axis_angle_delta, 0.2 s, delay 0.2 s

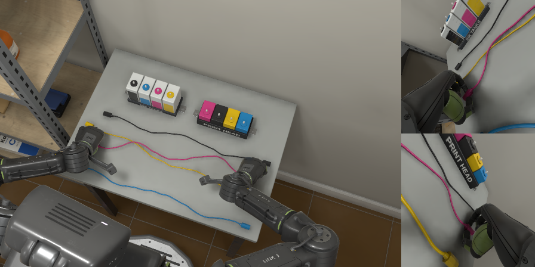R 461 -281 -1, 2 -38 -93, 100 6 0, 3, tips 18 33 107, 18 58 108, 6 45 62, -10 44 55, -22 42 50. L 394 250 -2, 0 28 -96, -100 0 0, 3, tips 18 -34 106, 18 -59 107, 6 -45 63, -10 -43 56, -22 -42 50. Base. Camera 15 -237 1378, 36 11 -93, 33 -95 1

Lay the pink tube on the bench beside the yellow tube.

right position: 0.0 0.0 1.5; gripper: 2.0; thumb: -0.1 -1.3 -0.1; index: -0.2 1.6 -0.1; middle: 0.0 -0.1 0.4; ring: 0.0 -0.2 0.4; little: 0.0 -0.2 0.3
left position: 0.1 0.1 1.7; rotation: 0.99 -0.10 -0.06 0.5; gripper: 1.9; thumb: -0.1 1.2 -0.1; index: -0.2 -1.4 -0.1; middle: 0.0 0.1 0.4; ring: 0.0 0.2 0.4; little: 0.0 0.1 0.3
base: 0.0 0.0 0.0
